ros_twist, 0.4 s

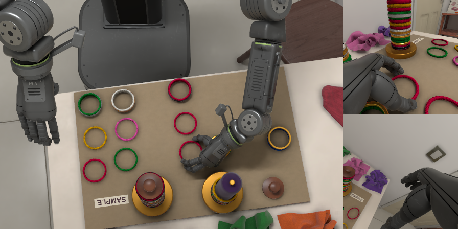R 563 -80 468, 0 0 -100, 100 0 0, 81, tips 13 -10 103, 18 89 104, 3 90 105, -11 90 102, -24 88 86. L 554 187 22, -22 -59 -78, -91 41 -6, 57, tips 13 -5 105, 20 -73 106, 6 -77 105, -8 -34 51, -18 -33 47. Camera 802 122 1370, -25 1 -97, 2 100 1

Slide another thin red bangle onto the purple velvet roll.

right_twist: {linear: {x: 0.000, y: 0.000, z: 0.000}, angular: {x: 0.00, y: 0.00, z: 0.00}}
right_gripper: {position: 0.081}
right_thumb: {thumb_x: 0.000, thumb_y: 0.000, thumb_z: 0.000}
right_index: {index_x: 0.000, index_y: 0.000, index_z: 0.000}
right_middle: {middle_x: 0.000, middle_y: 0.000, middle_z: 0.000}
right_ring: {ring_x: 0.000, ring_y: 0.000, ring_z: 0.000}
right_little: {little_x: 0.000, little_y: 0.000, little_z: 0.000}
left_twist: {linear: {x: 0.005, y: 0.001, z: 0.134}, angular: {x: 0.00, y: 0.00, z: 0.26}}
left_gripper: {position: 0.043}
left_thumb: {thumb_x: 0.000, thumb_y: 0.000, thumb_z: 0.000}
left_index: {index_x: 0.000, index_y: 0.000, index_z: 0.000}
left_middle: {middle_x: 0.000, middle_y: 0.000, middle_z: 0.000}
left_ring: {ring_x: 0.000, ring_y: -0.002, ring_z: -0.003}
left_little: {little_x: -0.002, little_y: -0.003, little_z: -0.003}
